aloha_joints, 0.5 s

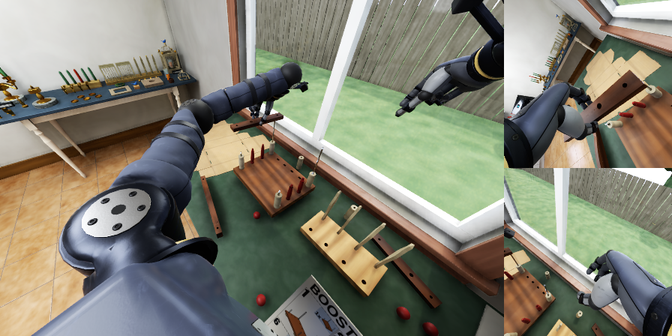R joints 103 11 -75 69 76 -71 61, 646 72 491, -1 38 -92, 99 11 3, 25, tips 15 19 124, 15 74 125, 6 43 74, -10 40 66, -22 39 60. L joints 83 48 -70 71 40 -115 75, 584 487 315, -27 9 -96, -27 -96 -1, 31, tips 15 -24 124, 23 -69 125, 6 -70 125, -10 -43 56, -22 -42 51. Torso joints 728. Base. Head 44 46. Camera 108 57 682, 50 49 -71, 70 -71 0
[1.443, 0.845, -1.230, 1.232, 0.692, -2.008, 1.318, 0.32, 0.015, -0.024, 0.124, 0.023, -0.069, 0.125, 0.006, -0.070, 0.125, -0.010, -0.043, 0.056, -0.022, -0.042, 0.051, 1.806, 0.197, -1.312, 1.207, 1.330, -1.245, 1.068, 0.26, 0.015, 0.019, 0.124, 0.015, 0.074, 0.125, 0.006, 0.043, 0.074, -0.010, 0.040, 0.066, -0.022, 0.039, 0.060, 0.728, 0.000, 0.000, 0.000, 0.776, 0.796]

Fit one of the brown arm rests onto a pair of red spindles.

[1.470, 0.757, -1.253, 1.013, 0.656, -1.966, 1.317, 0.17, 0.016, -0.037, 0.121, 0.023, -0.064, 0.124, 0.005, -0.062, 0.122, -0.010, -0.043, 0.055, -0.021, -0.042, 0.052, 1.808, 0.197, -1.310, 1.205, 1.333, -1.247, 1.066, 0.26, 0.015, 0.019, 0.124, 0.015, 0.075, 0.125, 0.006, 0.044, 0.073, -0.010, 0.040, 0.066, -0.021, 0.039, 0.059, 0.727, 0.000, 0.000, 0.000, 0.776, 0.796]
